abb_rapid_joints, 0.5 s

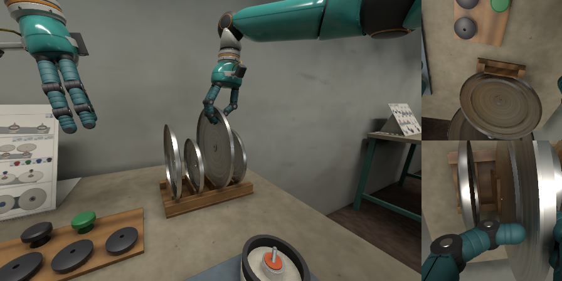R joints 96 56 -66 67 97 -96 -57, 585 -250 218, -1 9 -100, 1 100 9, 0, tips 0 19 123, 12 31 148, -12 30 148. L joints 101 44 -65 78 -80 90 64, 541 59 235, 1 -20 -98, 99 13 -1, 126, tips 0 75 145, 12 -74 147, -12 -74 147. Torso joints 468. Base. Head -24 14. Camera 193 -37 261, 89 -39 -24, -40 -92 0
T_ROB_R: MoveAbsJ [95.8,56.5,-66.2,66.9,96.9,-95.9,-57.2], vmax, fine, tool0;
T_ROB_R: g_MoveTo 0.0;
T_ROB_R: Set_thumb [0.0,18.7,123.2];
T_ROB_R: Set_index [11.5,31.3,147.9];
T_ROB_R: Set_middle [-11.5,30.4,147.6];
T_ROB_L: MoveAbsJ [100.5,44.0,-65.0,77.8,-80.4,89.9,64.1], vmax, fine, tool0;
T_ROB_L: g_MoveTo 126.1;
T_ROB_L: Set_thumb [0.0,74.9,145.4];
T_ROB_L: Set_index [11.5,-73.7,146.9];
T_ROB_L: Set_middle [-11.5,-74.2,146.7];
Set_torso [468.2];
Set_base [0.0,0.0,0.0];
Set_head [-23.8,13.8];

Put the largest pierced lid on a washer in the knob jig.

T_ROB_R: MoveAbsJ [102.1,59.2,-65.6,68.0,100.9,-102.1,-55.6], vmax, fine, tool0;
T_ROB_R: Set_thumb [0.0,22.8,115.9];
T_ROB_R: Set_index [11.5,15.8,144.9];
T_ROB_R: Set_middle [-11.5,16.0,145.1];
T_ROB_L: MoveAbsJ [100.4,43.9,-65.1,77.6,-80.4,89.9,64.0], vmax, fine, tool0;
T_ROB_L: Set_thumb [0.0,75.4,145.5];
T_ROB_L: Set_index [11.5,-73.6,147.0];
T_ROB_L: Set_middle [-11.5,-73.9,146.4];
Set_head [-23.7,13.8];
